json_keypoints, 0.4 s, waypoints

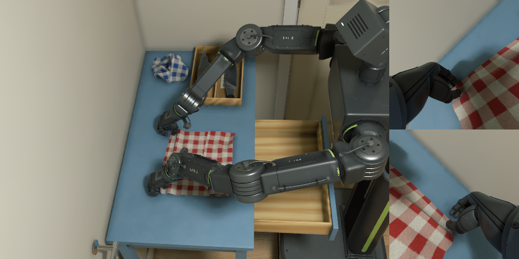R 673 -117 792, -3 0 -100, 100 0 -3, 14, tips 13 27 104, 18 53 105, 3 55 105, -11 54 102, -23 55 92. L 672 117 791, -3 0 -100, -100 0 3, 8, tips 13 -32 103, 18 -51 104, 3 -54 104, -11 -52 102, -23 -54 92. Base. Camera 384 885 2154, 11 -60 -79, -99 -9 -8
{"right": {"points": [676.2, -116.7, 912.2, 655.3, -116.7, 792.8, 689.7, -116.7, 791.7], "thumb": [12.8, 26.7, 104.1], "index": [17.5, 52.8, 104.9], "middle": [3.3, 54.5, 105.1], "ring": [-10.6, 53.5, 102.4], "little": [-23.1, 55.3, 92.2]}, "left": {"points": [676.2, 117.1, 911.3, 658.5, 117.1, 791.8, 686.2, 117.1, 790.9], "thumb": [13.2, -32.2, 102.8], "index": [17.7, -51.1, 104.0], "middle": [3.5, -53.7, 104.2], "ring": [-10.7, -52.5, 102.2], "little": [-23.5, -54.4, 92.1]}, "base": [0.0, 0.0, 0.000]}

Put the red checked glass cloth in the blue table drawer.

{"right": {"points": [676.5, -116.8, 909.9, 662.5, -116.9, 790.3, 682.5, -116.9, 789.6], "thumb": [14.8, 43.6, 98.2], "index": [17.5, 45.0, 102.0], "middle": [3.3, 49.5, 103.2], "ring": [-10.6, 49.5, 102.4], "little": [-23.2, 50.7, 91.4]}, "left": {"points": [676.2, 116.9, 910.5, 662.6, 117.0, 790.8, 682.6, 117.1, 790.2], "thumb": [13.5, -35.5, 101.5], "index": [17.7, -48.7, 103.8], "middle": [3.5, -50.8, 103.7], "ring": [-10.7, -51.0, 102.2], "little": [-23.1, -52.5, 91.8]}, "base": [-0.3, -0.1, 0.000]}
